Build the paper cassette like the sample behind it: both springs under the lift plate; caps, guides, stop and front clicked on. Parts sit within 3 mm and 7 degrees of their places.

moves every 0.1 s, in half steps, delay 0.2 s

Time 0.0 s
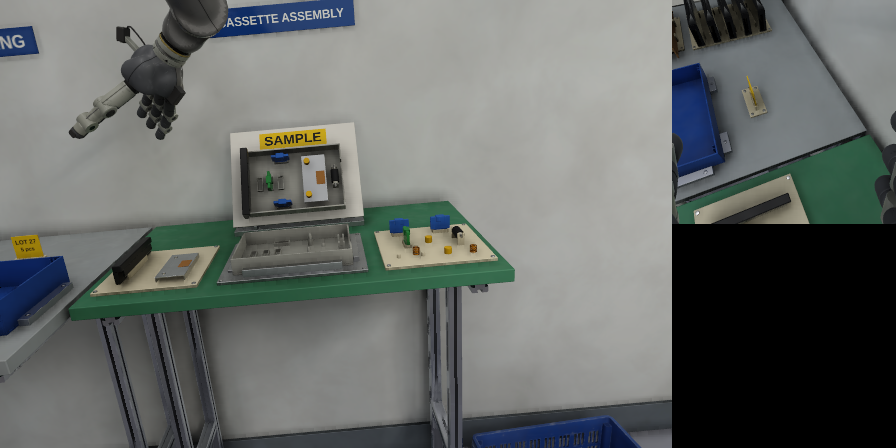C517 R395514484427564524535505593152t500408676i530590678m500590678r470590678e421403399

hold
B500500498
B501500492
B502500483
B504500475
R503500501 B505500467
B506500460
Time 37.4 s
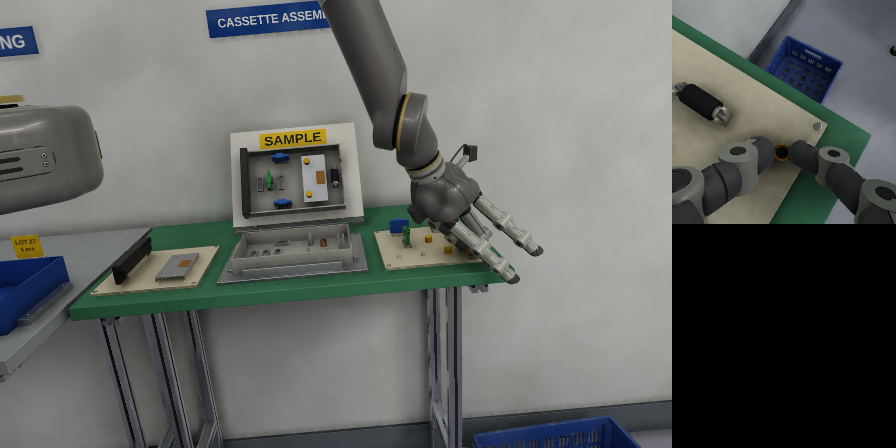C517 R553577451544585530553503415010t500481676i530615665m500514677r470613667e480431415

R475448504500496500500i500503498r500497502e465456502
R446454509500488500500r500498501e456454507
R420474514498482501500t500503499m500497499e452462515
R407490516498482501500e451472523
R404498515500480500500e452478524
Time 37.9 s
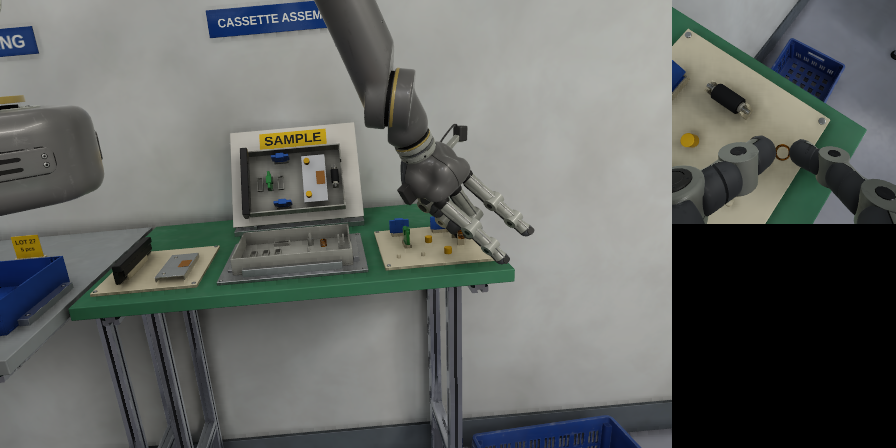C517 R547568451543585532556502417010t500481676i530615665m500515678r470609669e473422415

R404500515500480500500e455484523
R404500515500480500500
R403500518500480500500
R403502516501480502500
R404502515501480502500
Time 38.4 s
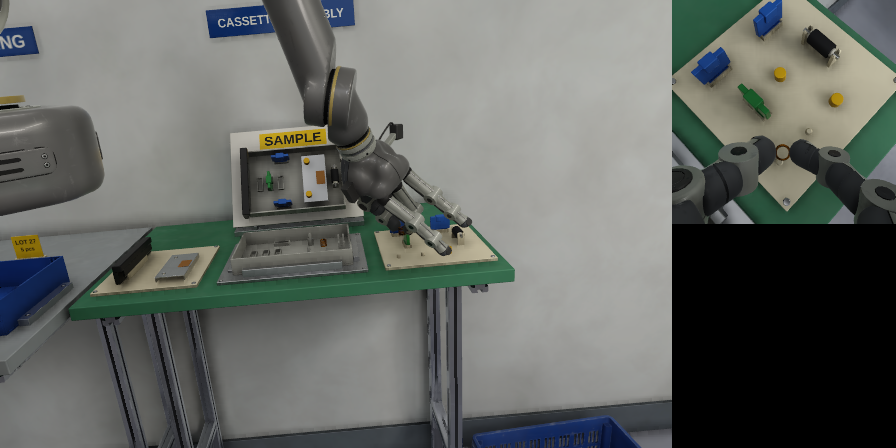C517 R520566456537585539571502429010t500481676i530616665m500515678r470610668e459416422

R407502516500480500500e458490515
R409508515500480500500
R415516514500482500500
R445526510498488501500
R475532504
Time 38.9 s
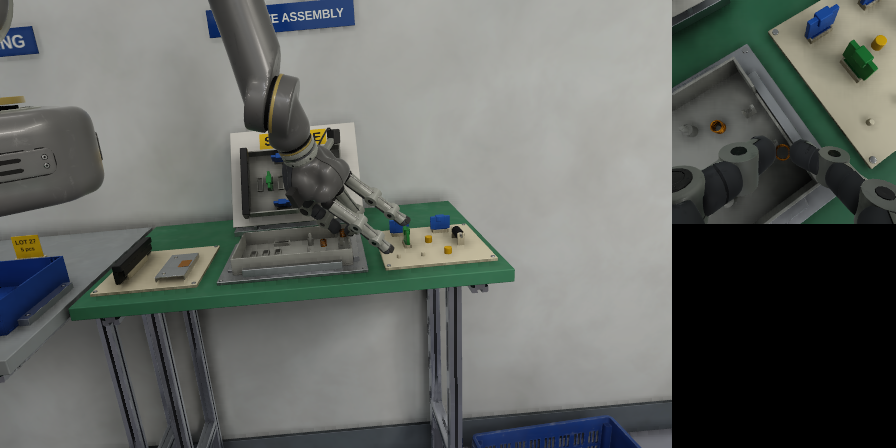C517 R494567460529585545583502444010t500481676i530616665m500515678r470610668e447414427

R494522501501498502500
hold
hold
Ri500501499m500496498r500501500
hold
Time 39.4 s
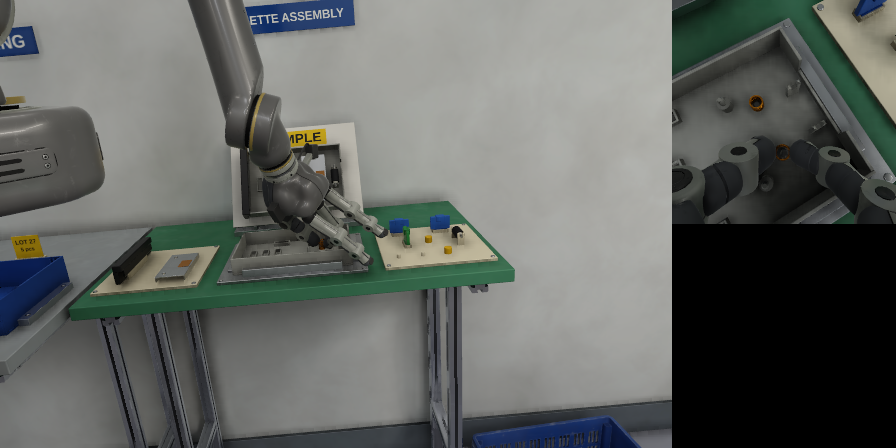C517 R486573462526585546586502449010t500481676i530616665m500515678r470610668e444418433

R502504499
R502512499i500498501
R502516499
R502516499i500496502r500500499
R500512500t500501500i500500501m500498500
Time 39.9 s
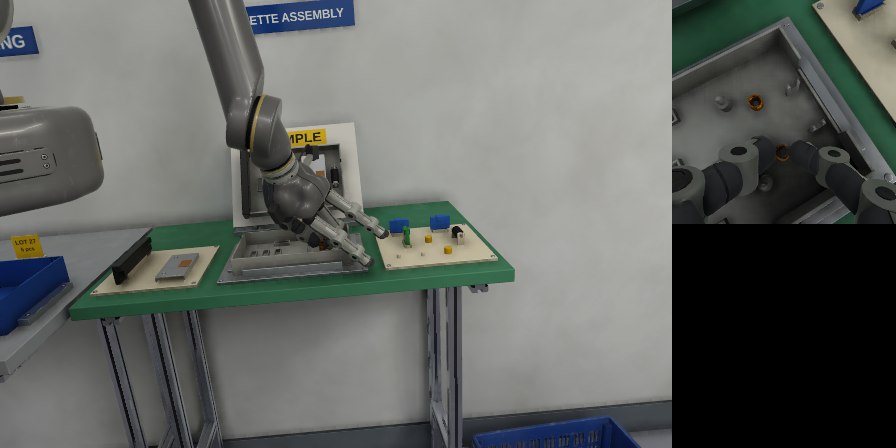C517 R486574462525585546586502449009t500481676i530616664m500514677r470611668e444419433

Rt500499500i500502499m500499500r500501500
Rt500498500m500502500r500501500
Rt500497500m500502499
hold
Rm500501500r500504497
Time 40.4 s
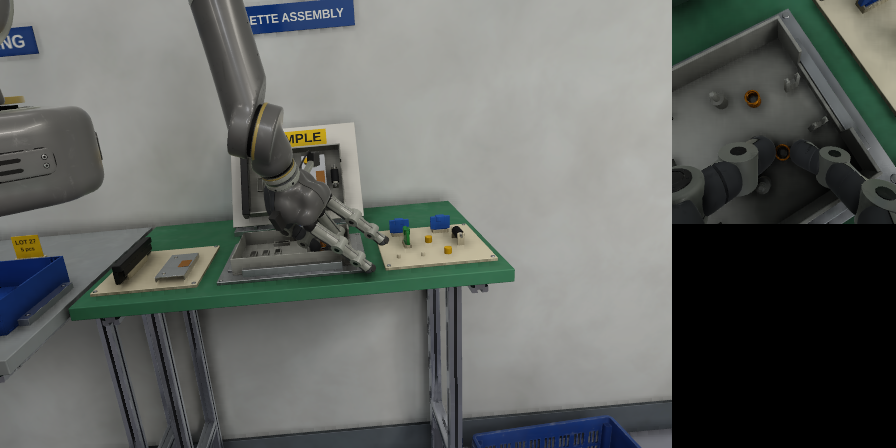C517 R486576462525585546586502449010t500481676i530615665m500515678r470612667e445422435

Rr500505497
Rt500498500
Rr500504497
Rt500498501r500500499
Rt500498501r500499500
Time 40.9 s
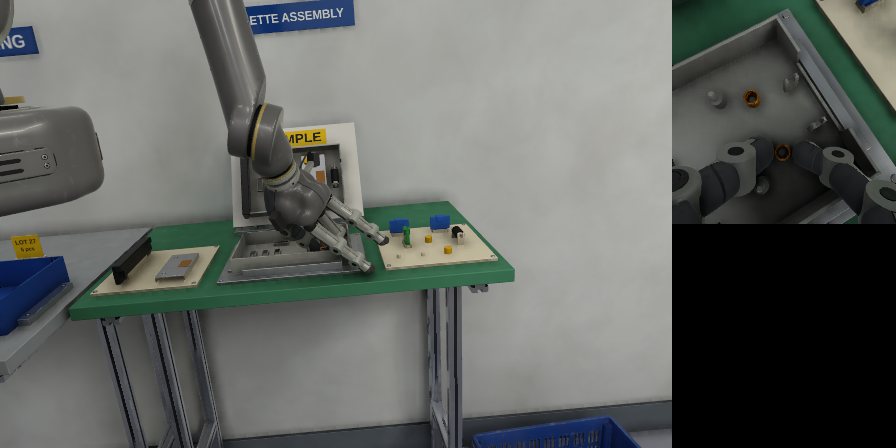C517 R486576462525585546586502449014t500480675i530615665m500517677r470610669e445422435

R500492500t500498501
R500478500
R500456500t500500501i500504497m500501500r500505497e495458469
R496434500t500501500i500506495m500502500r500509493e491434451
R484422499496496502500t500501500i500507494r500510492e482424437
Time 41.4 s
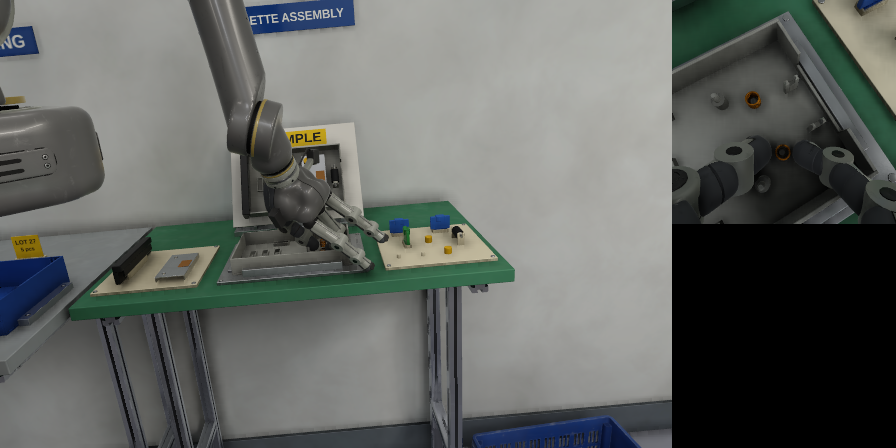C517 R486574462525585546586502449016t500478676i530615665m500517677r470611668e444420433

R467424501493490504500i500506495m500502501r500508493
R458444501491490505500r500506495
R460472500489490505500i500502498r500504497
R471490501493492504500
hold
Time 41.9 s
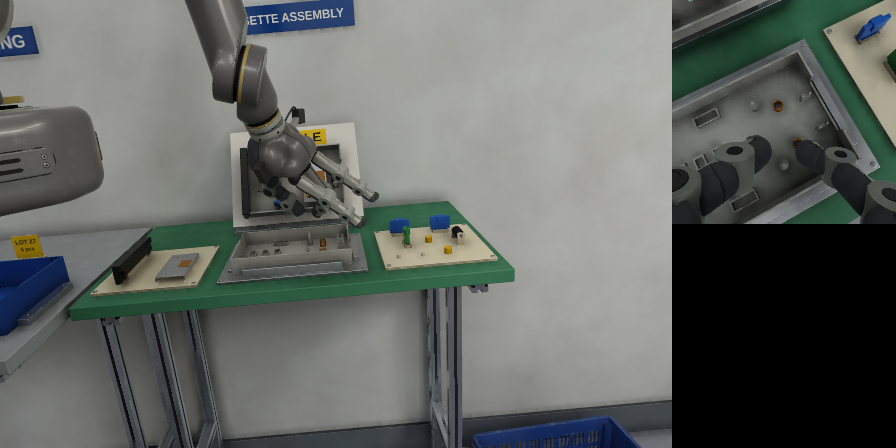C517 R480556462522587544588502453018t500478676i530624658m500520678r470622659e438401418

R496500502i500504496
Ri500505496
hold
Rt500497501i500502498m500503501r500498501
Rt500480506i500492506m500520505r500491507
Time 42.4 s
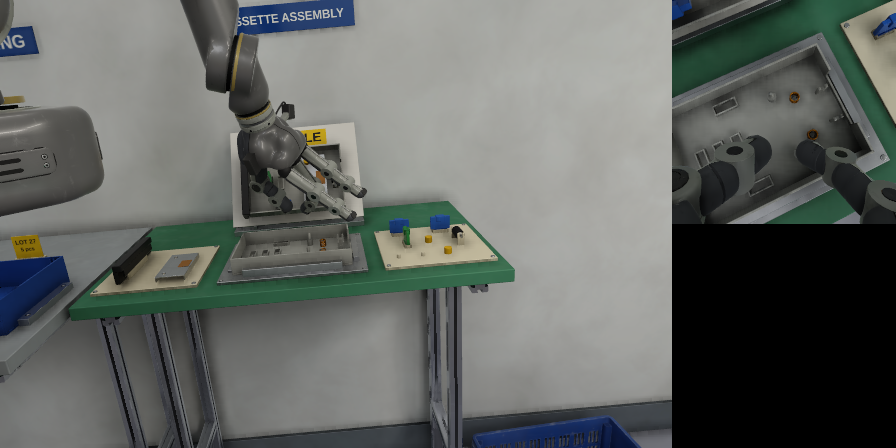C517 R476555462519589542590502456019t500478676i530621660m500520678r470625657e437399416

Rt500459507i500479515m500539505r500480514
Rt500441501i500471518m500558500r500472517
Rt500446496i500474515m500547497r500474515
Rt500465493m500531495r500484508
Rt500480493m500517495
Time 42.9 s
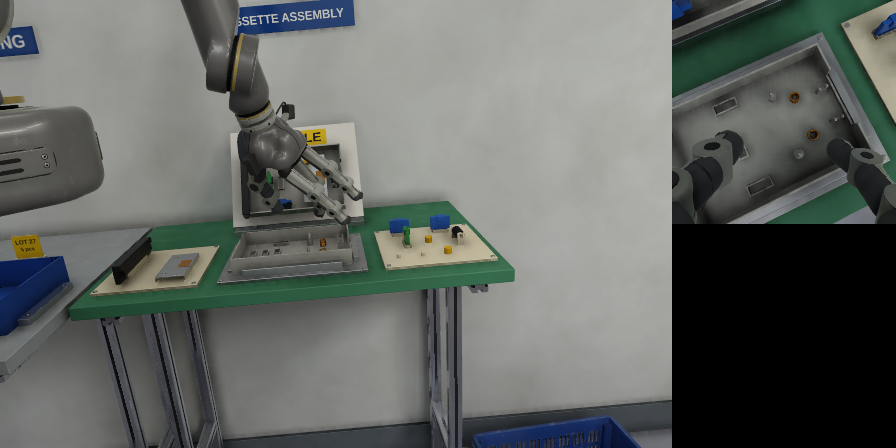C517 R476555462519589542590502456068t500454683i530612667m500546684r470612667e437399416

Rt500491496m500509497
Rt500495498
R496500500498498501500t500506499i500491500m500492500r500491500
R487502500496496502500t500511500i500487500m500488500r500487500
R473502500495494503500t500511500m500489500r500488500
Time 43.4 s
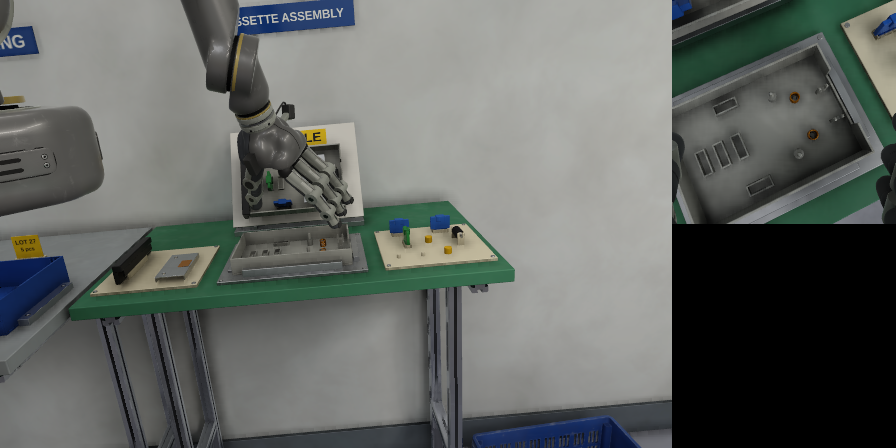C517 R476555462519589542590502456152t500409676i530591678m500589678r470591678e437399416

R455502500492492502500t500509499i500490499m500490499r500489499
R445504501488488504500t500507499i500489500m500489500r500488500
R436506501487486505500t500507499i500489500m500489500r500488500
R437506500487486505500t500507500i500488500m500488500r500488500
R434508502487486505500t500507500i500489500m500489500r500488500
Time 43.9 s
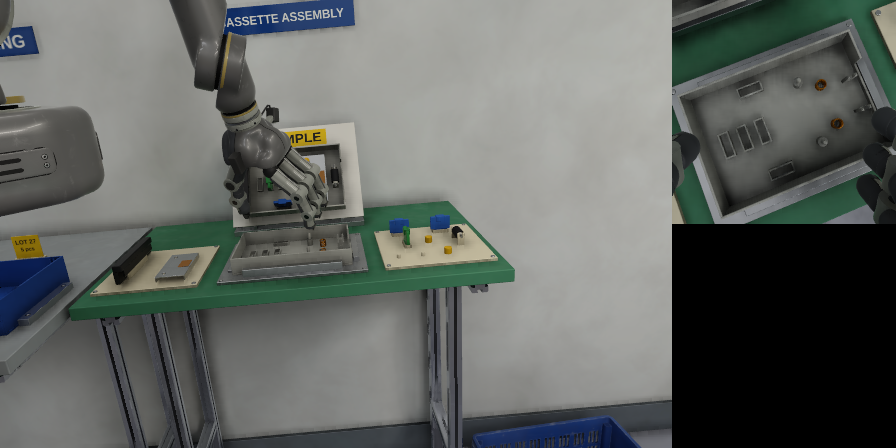C517 R467555462514592537593501463127t500422676i530573678m500572678r470572678e435398415

R432508503487486505500t500508500i500489500m500489500r500488500
R434510502484484504500t500509500i500488500m500488500r500488500
R435510499484484504500t500510500i500488500m500488500r500488500
R433510500486484503500t500510500i500488500m500488500r500488500
R431512501486484503500t500510500i500488500m500488500r500488500
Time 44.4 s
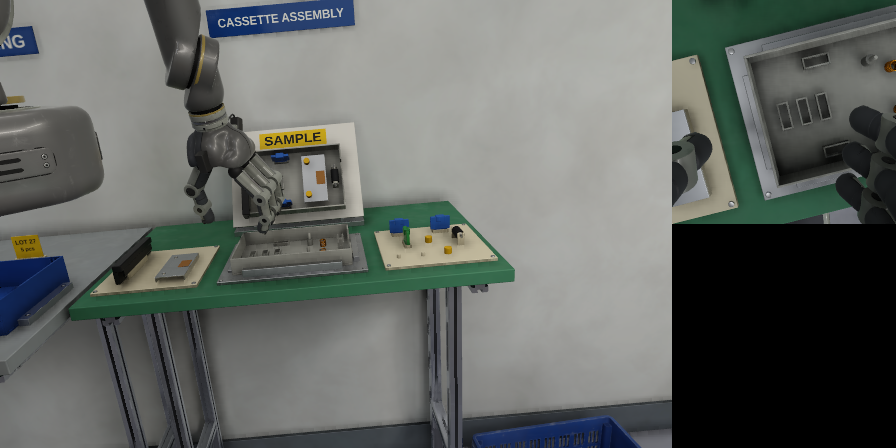C517 R448558462506596526597500475100t500432676i530556678m500555678r470554678e432397415

R434514502484484504500t500511500i500488500m500488500r500488500
R437516503483486502500t500511500i500488500m500488500r500488500
R437518503485484501500t500511500i500489500m500489500r500495500
R438518502485484501500t500511500i500495500m500495500r500495500
R449520501487486500500t500512500i500495500m500496500r500496500
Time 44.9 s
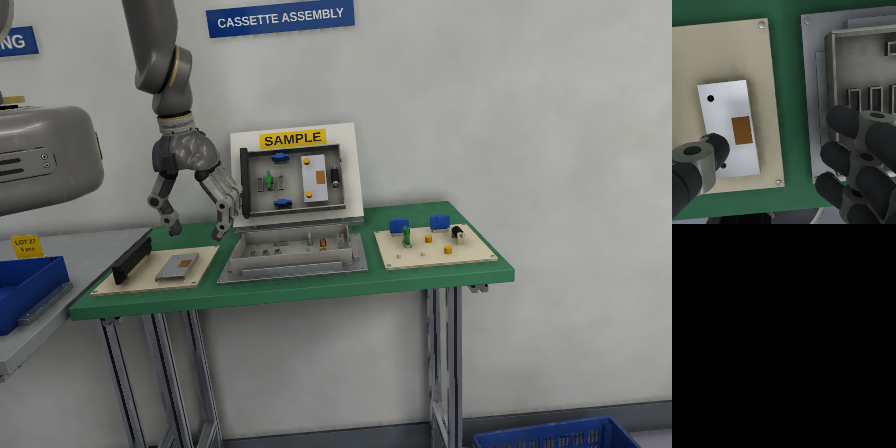C517 R430561462502599512599499490068t500446676i530539678m500538678r470537678e434400419

R464518500489490501500t500512500
R478516500492492502500t500512500e514522518
R489510501496496500500t500503499i500498500m500498500r500498500e514516511
R498504501t500503500i500500499m500500499r500499500e507506505
Rt500503499i500499500m500499500e503500501
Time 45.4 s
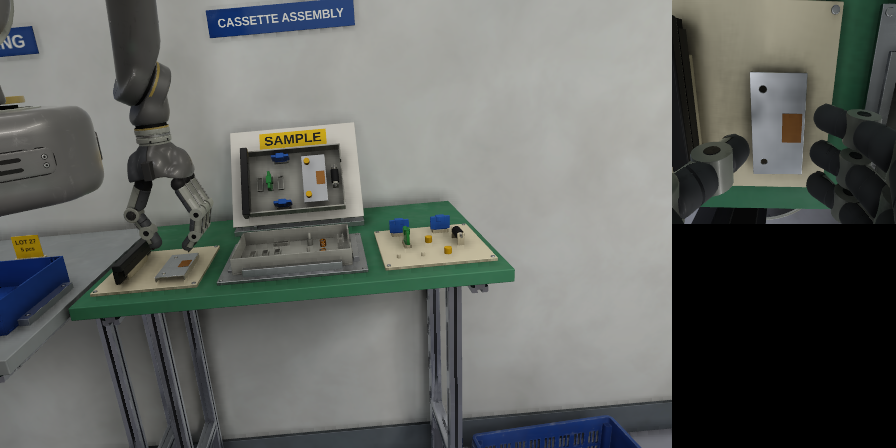C517 R418566463501600500600499502045t500462676i530531678m500531678r470531678e434407426

Rt500504500i500501500m500501500r500501500
Rt500503500
R500510500500498500500
R501530497500496500500
R502542499
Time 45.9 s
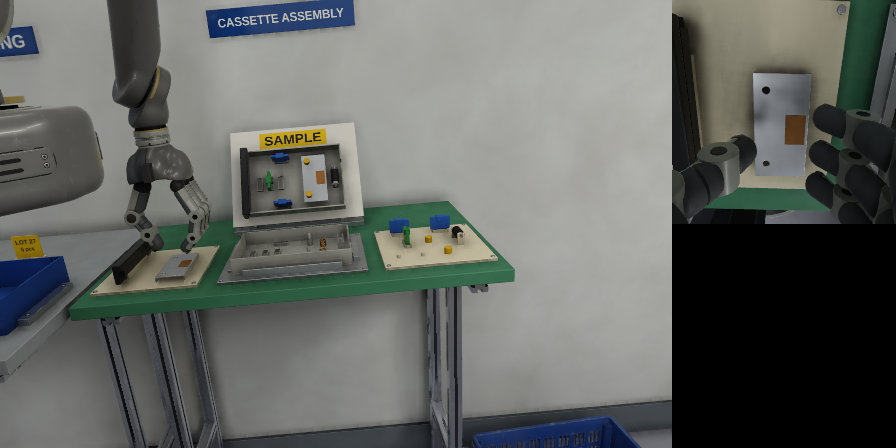C517 R417567463501600500600499502041t500466676i530530678m500530678r470530678e435408427

R502538499
R500524500
R500510500
hold
Rt500504500i500496500m500496500r500496500
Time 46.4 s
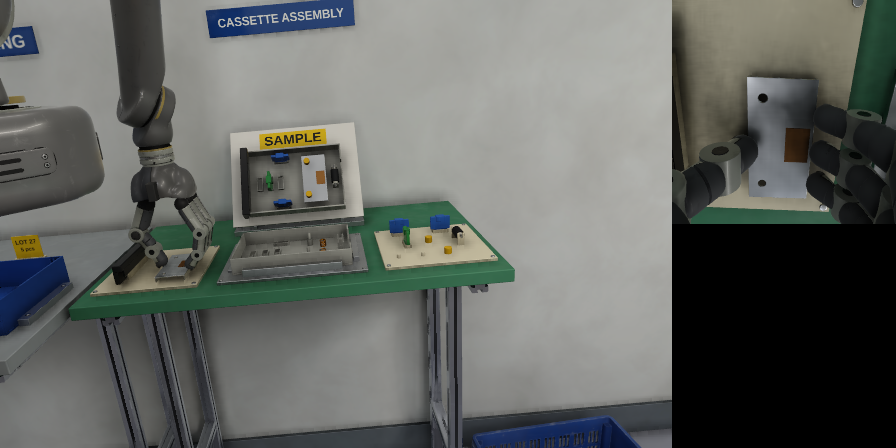C517 R418575463501600500600499504040t500467676i530531678m500531678r470531678e433414432

Rt500505500i500490500m500490500r500490500
Ri500495500m500495500r500495500
Rt500505500i500495500m500495500r500495500
Rt500505500i500495500m500495500r500495500
Rt500505500r500499500
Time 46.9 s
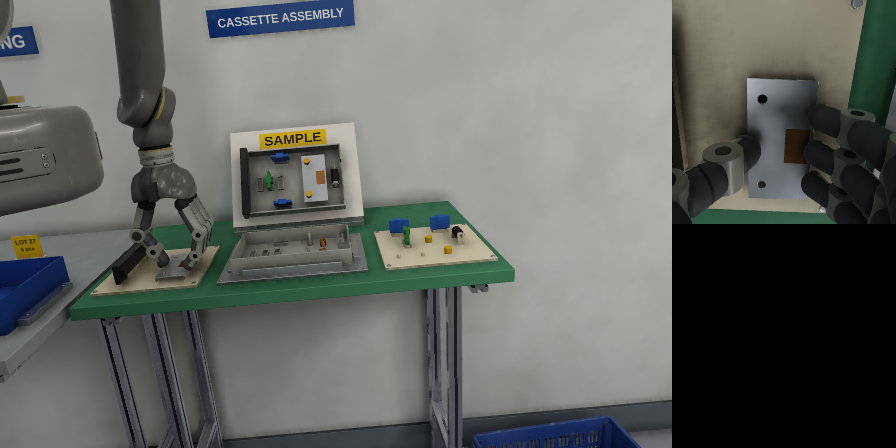C517 R418575463501600500600499504032t500470676i530525678m500525678r470525678e433413432

Rt500501500i500499500m500499500
Rt500504499i500498499m500498499r500498499
Rt500507497i500496498m500496498r500496498
hold
Rt500507498
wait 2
R499494498
R502482499
R519458502
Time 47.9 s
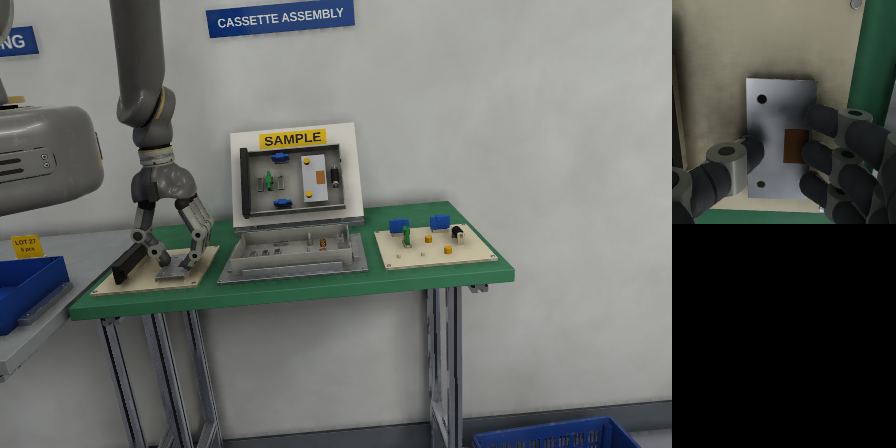C517 R418575463501600500600499504029t500472676i530525678m500525678r470525678e433413432

R542442503e543464451
R571448507e560472450
R592466509e571488455
R605482512e575502462
R609492512e571512468
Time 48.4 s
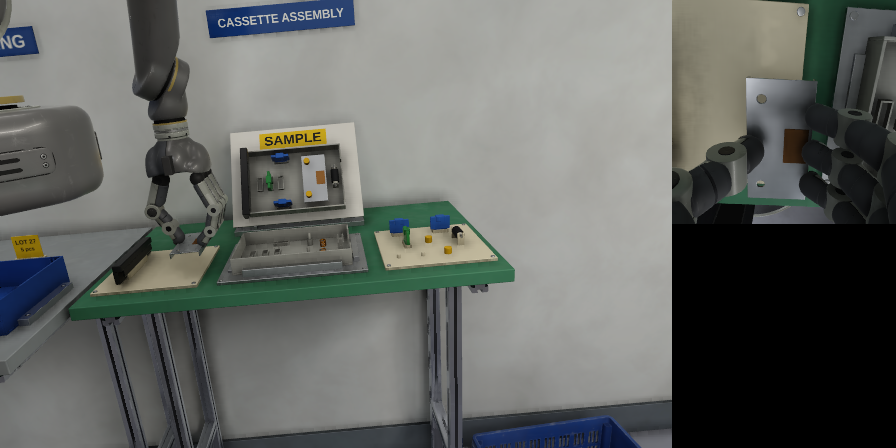C517 R429564464501600500600499504029t500472676i530524678m500524678r470525678e442407423

R609498512500502500500e566516471
R607500511
R607502511e575528466
R607502511
R607506511500502500500
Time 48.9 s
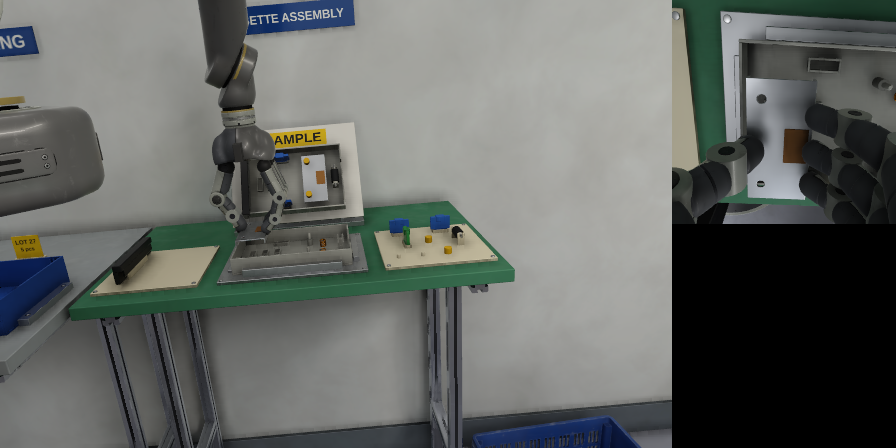C517 R459562467501600500600499503029t500472676i530524678m500524678r470525678e461410414

R599510510
R572518509
R543522505
R517516503
hold
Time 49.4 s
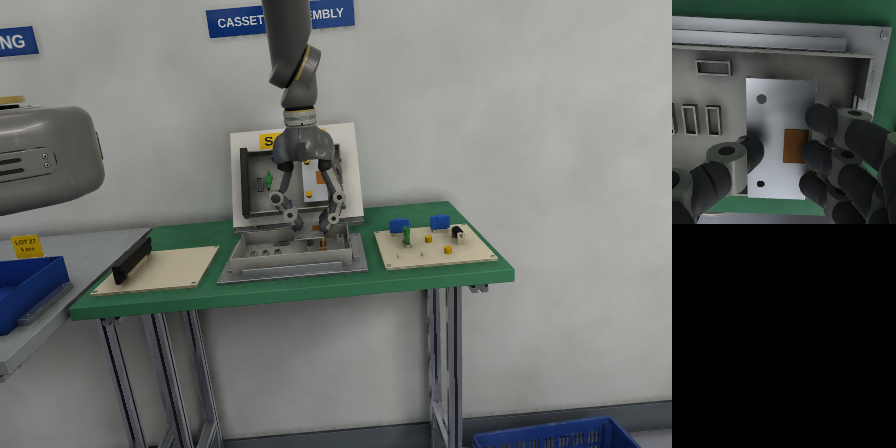C517 R483565469500600499600500503029t500472676i530524678m500524678r470525678e477419407

hold
hold
R500512500
R500524500
R500528500
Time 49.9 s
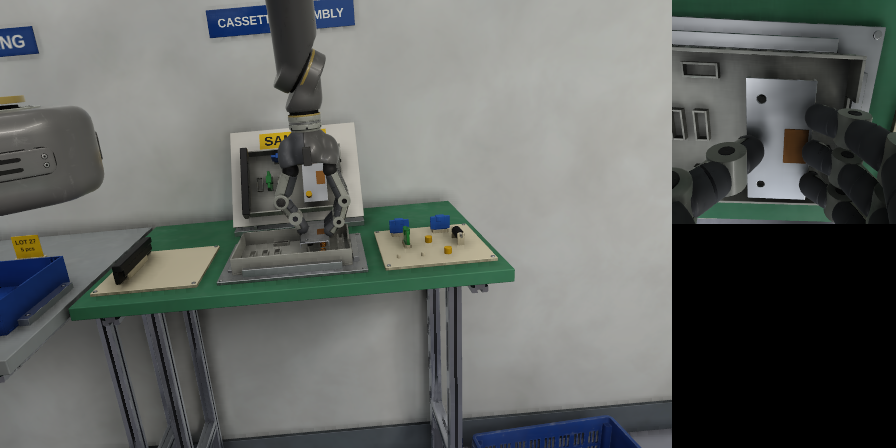C517 R485567470501600500600499503029t500472676i530524678m500524678r470525678e479421407

R500524500t500507498r500496499
R500514500t500505498i500498499m500498499r500498499
Rt500500499i500502500m500502500r500502500
Rt500497500i500504500m500504500r500504500
Rt500496500i500505500m500504500r500504500
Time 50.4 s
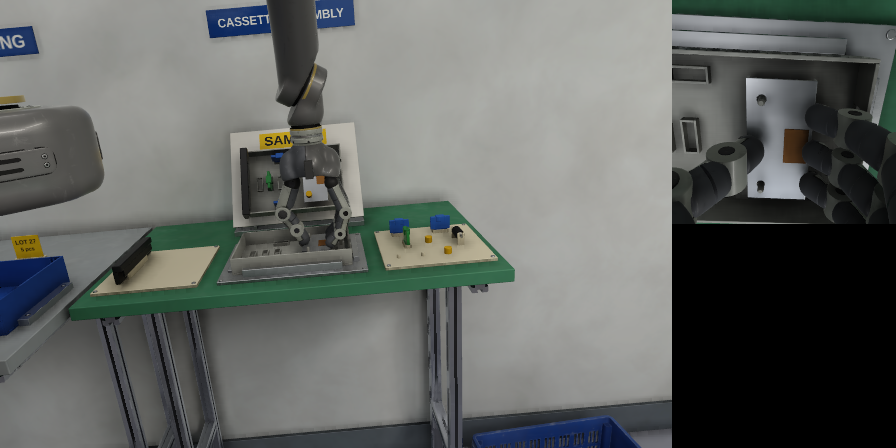C517 R485573470501600500600499503029t500472676i530524678m500525678r470525678e480425410

Ri500503500
hold
hold
hold
R499496498
R500482500
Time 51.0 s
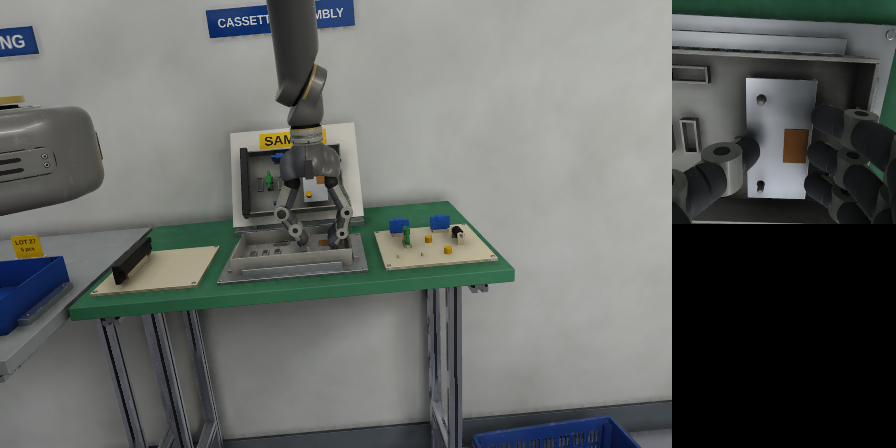C517 R485573470501600500600499503037t500469676i530529678m500529678r470529678e480425410

R504464500
R518442495500504500500
R531432491500506500500e507468452
R540450491500508500500e514484457
R541480493500508500500
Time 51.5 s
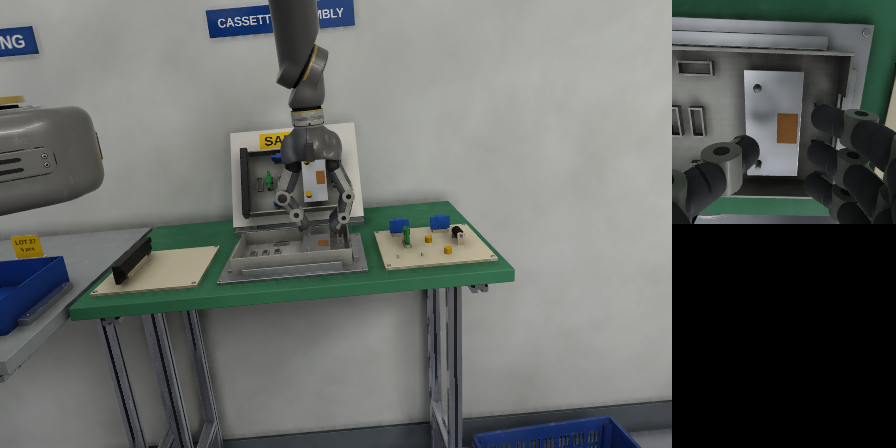C517 R487563469501600500600499501037t500469676i530529678m500529678r470529678e479420406

R525496496
R508500498500502500500
hold
hold
Rt500497502i500505501m500503501r500505502
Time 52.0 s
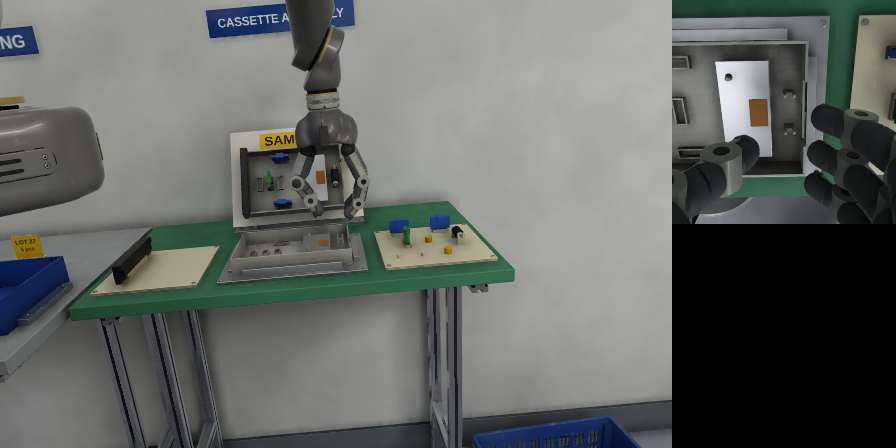C517 R494558468501600500600499496037t500469676i530529678m500529678r470529678e482419399

Rt500482506i500520504m500518505r500523505
Rt500460506i500558500m500540505r500554501
Rt500446500i500575489m500552500r500580484
Rt500457496i500567480m500545495r500571476
Ri500543478
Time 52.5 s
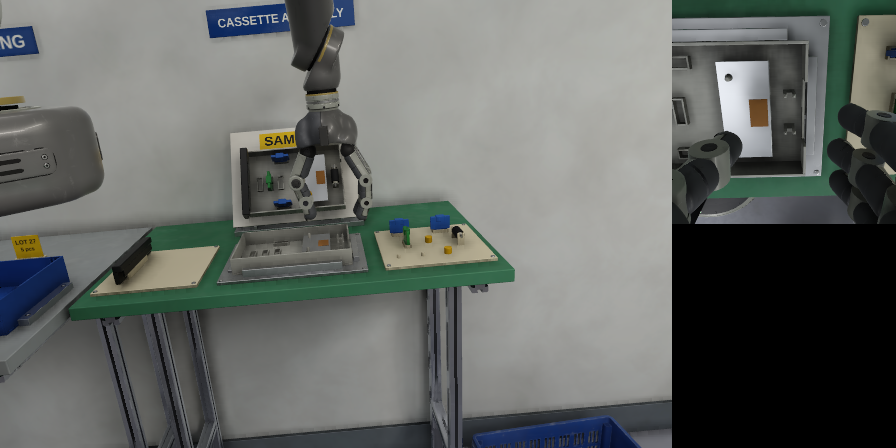C517 R494558468501600500600499496086t500446682i530565683m500555684r470564683e481419399

Rt500486495i500522485r500518487
Ri500512491r500507494
hold
R504500498t500506499m500492500
R510502497500502500500t500511500m500488500
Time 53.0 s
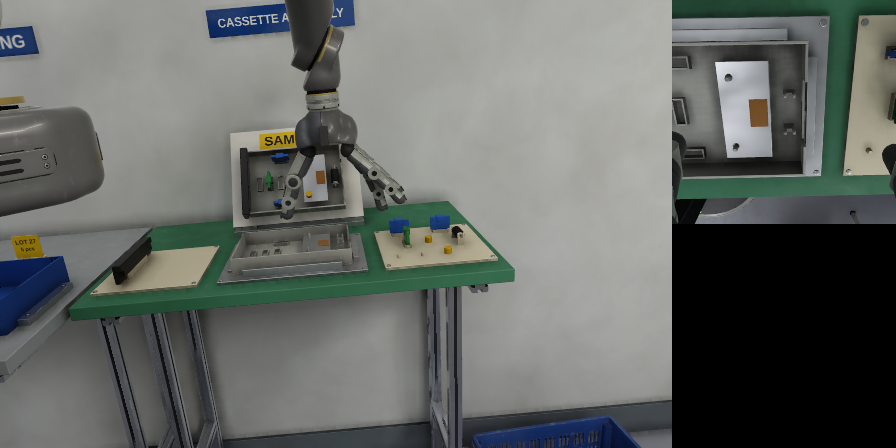C517 R494558468502600500600498496152t500410677i530623658m500590678r470622659e481419399

R521504496500504500500t500511499m500489499
R530506494500506500500t500509499m500490499
R540506491500508500500t500507499m500489499e527522482
R548508489500510500500t500507500m500488500e533528477
R554510488500510500500t500507500m500488500e527524482
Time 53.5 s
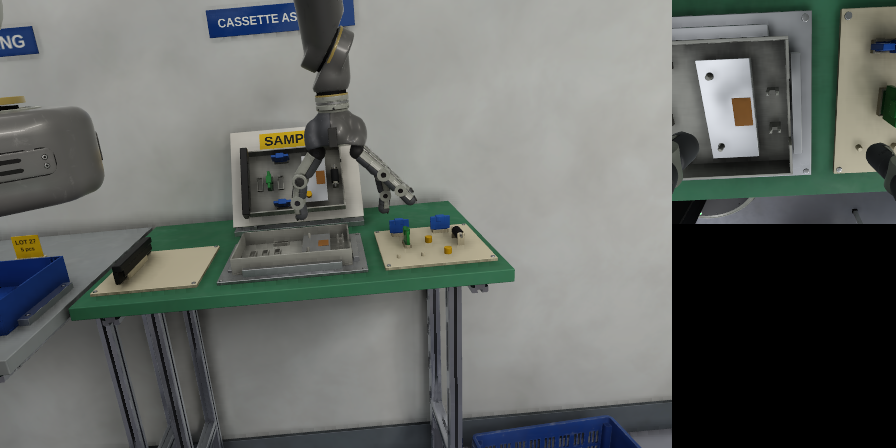C517 R499559467502600500600498493130t500422676i530624658m500575678r470624657e483420398

R553512489500510500500t500507500m500487501e520520490
R554512488500510500500t500507499m500487500
R555512490500510500500t500508500m500488500
R554512488500510500500t500508500m500488500
R553512489501510497500t500509500m500488493e525532478
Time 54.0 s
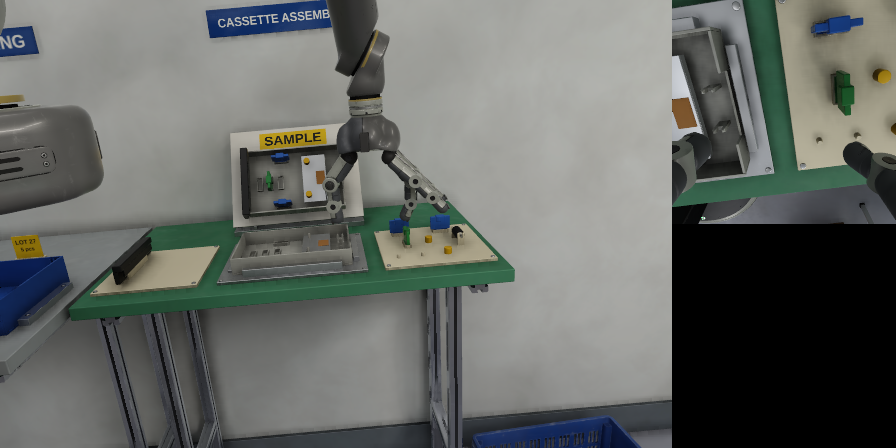C517 R514562463501600499599499483101t500431676i530624658m500556678r470624657e490427394

R553512489501510497500t500510500m500488489
R554514486500512500500t500510500m500487483
R554514491500512500500t500510500m500489488
R551516490500510500500t500509499m500490493
R551518490499510498500t500511493m500490498e521538485
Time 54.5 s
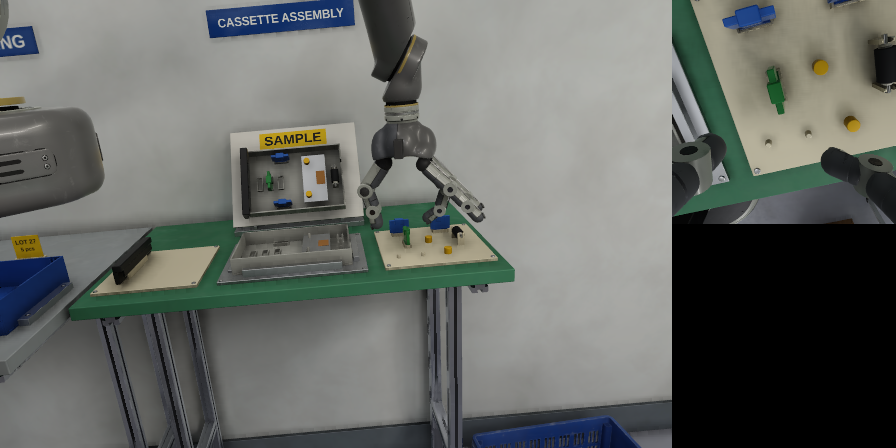C517 R529566460501600499596499473069t500444676i530624658m500536664r470624657e496435389

R550520488501512497500t500512488m500494499e521540485
R544520489502510499500t500512484m500494499
R534520492500508500500t500512487
R525516496499508498500t500509492m500497500
R517514498t500507497
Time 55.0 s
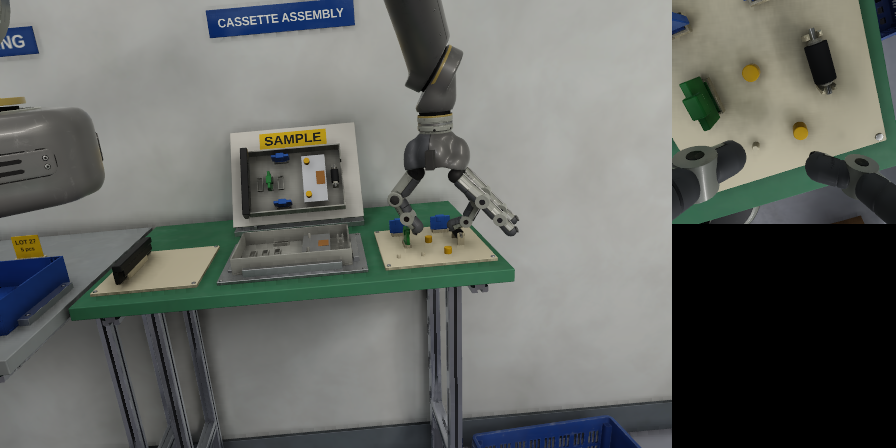C517 R542571457501600499593499464040t500462663i530624658m500525660r470624657e501445387

R510508497502502499500t500506500
Rt500505501
R500500500i500501499m500499500
Rt500504499i500499500m500496498r500497502
Rt500500499i500501499m500499500r500500499
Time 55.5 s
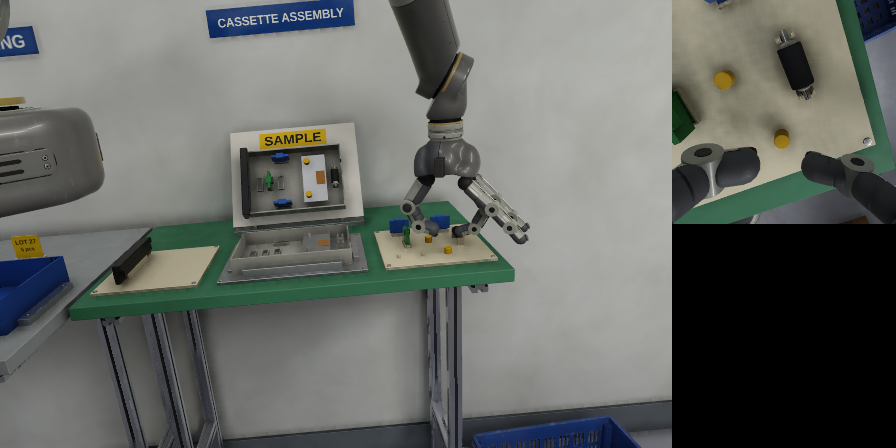C517 R545574456501600500592499461028t500472658i530624658m500522660r470624657e502448387

R500510500t500502499i500501499m500497499r500498501
R500530500t500502500m500502501r500503498
R500540500t500502501i500505496r500501500
R500538500r500501499
R500524500i500503497
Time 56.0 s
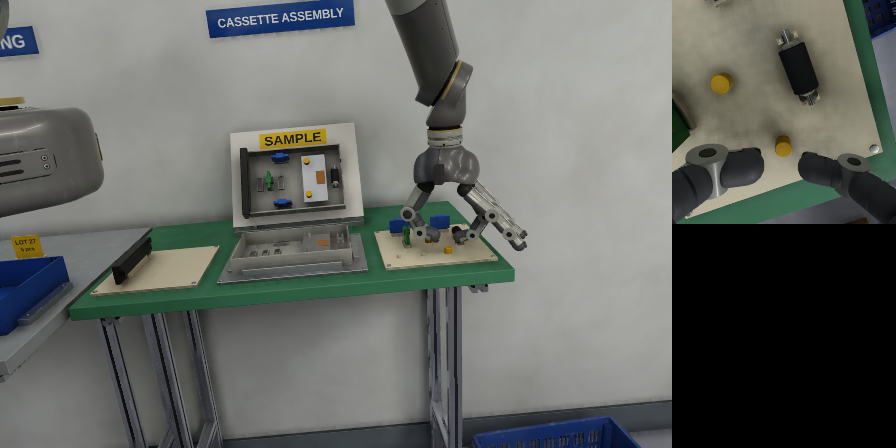C517 R545578457501600499592499461023t500474657i530621660m500521659r470625657e503451388

R500510500
hold
Rt500504500m500496500
Rt500505500m500495500
hold
Rt500504500m500495500
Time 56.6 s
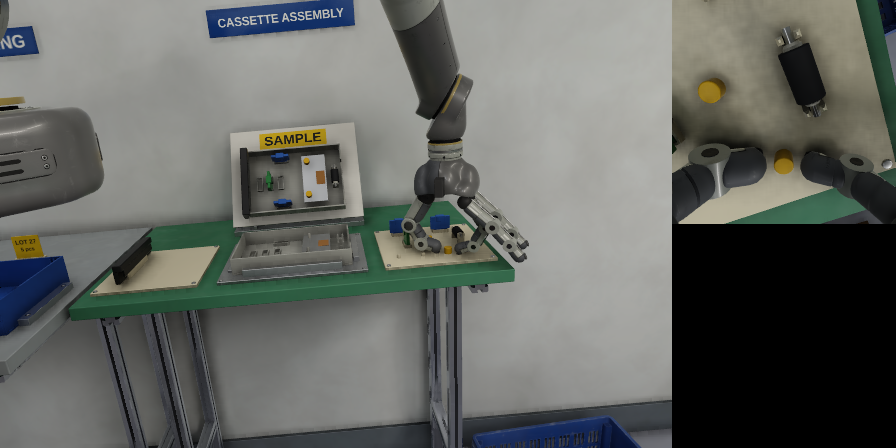C517 R545582457501600500592499461023t500476658i530625657m500522660r470624657e503454389

hold
Rt500503500
Rt500499500m500499500
Rt500500499i500496503m500497498r500498502
Ri500493506m500496498r500496504
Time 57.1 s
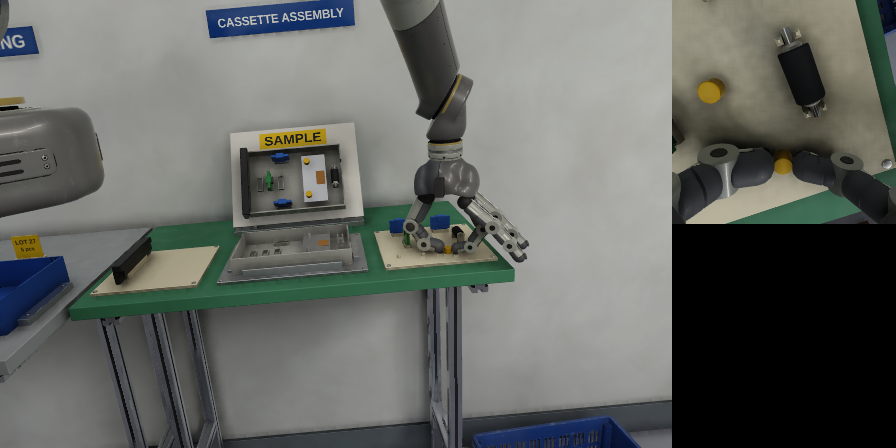C517 R545582457501600500592499461011t500481658i530625657m500516660r470624657e503454389

Rt500502499i500493506m500496498r500494505
Ri500492506r500492506
Ri500492506m500497499r500492506
Ri500492506r500493505
R500498500i500492505r500494504
R500484500r500494504
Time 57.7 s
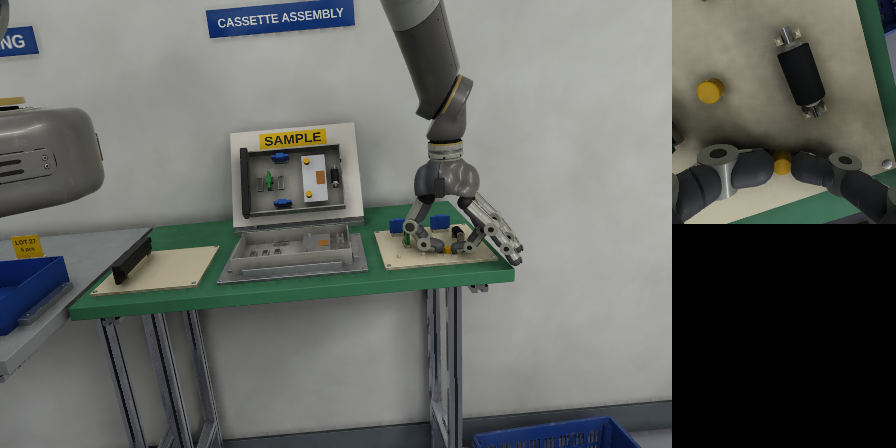C517 R545582457501600500592499461010t500481657i530614665m500514659r470616663e503455389

R496466500t500502500r500495504
R472448507500498500500i500498501r500495503
R446440518498494501500
R422452528498490501500
R407472534498488501500
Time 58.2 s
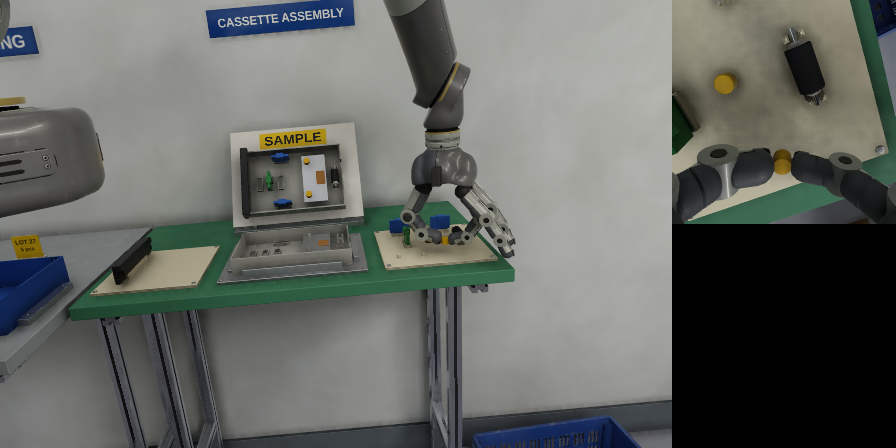C517 R543576457502600500592499461010t500481657i530606670m500514660r470608669e502449387

R401488535500488500500
R397494536500488500500
R396498535498488501500e471472540
R398500534498488501500e470476542
R399502535501488502500e471482540
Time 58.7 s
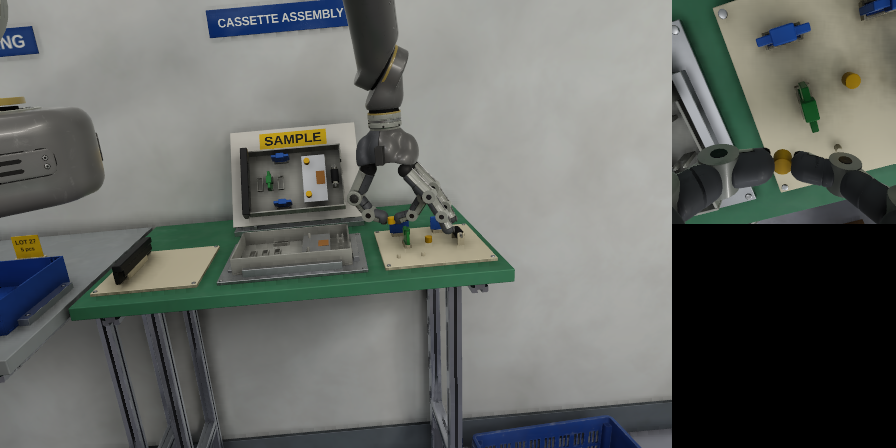C517 R518568466502600500596498471010t500481658i530606671m500514660r470606670e495436393

R398504534501490502500e470486542
R400508533500490500500e471494544
R409516533500490500500e473502545
R435524522500492500500
R465528511501496502500
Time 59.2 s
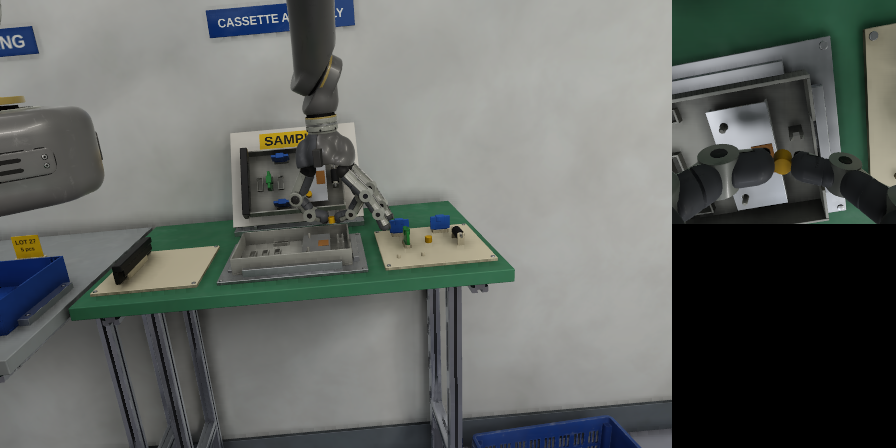C517 R490569476502600500598498481010t500481658i530606671m500514660r470606670e487431405

R487518505501498502500
R496506502
hold
hold
R502510499
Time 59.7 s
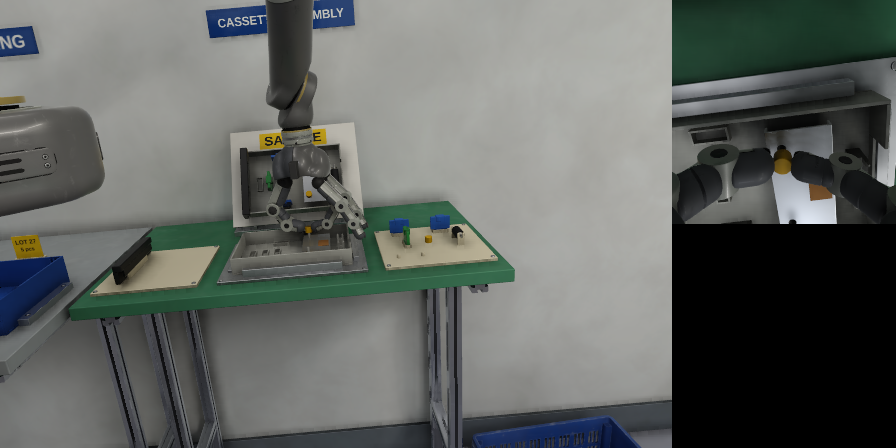C517 R480574479502600500599498485010t500481658i530605671m500514660r470606670e484434411

R501520497m500497499r500500501
R501516497t500501500m500499500r500500501
Rt500499500m500501500r500499500
Rt500497500m500502500r500499500
R500500500t500496500m500503500
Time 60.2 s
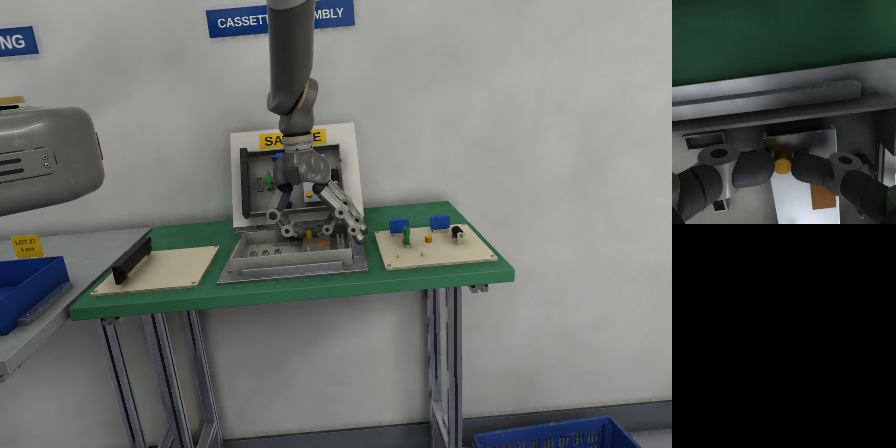C517 R480577479502600500599498485010t500481658i530605671m500515660r470606671e485436412

Rm500503500
Rt500499500i500504497m500503500r500505497
Ri500512493r500512492
Ri500515490r500513491
Ri500512491m500501500r500511492
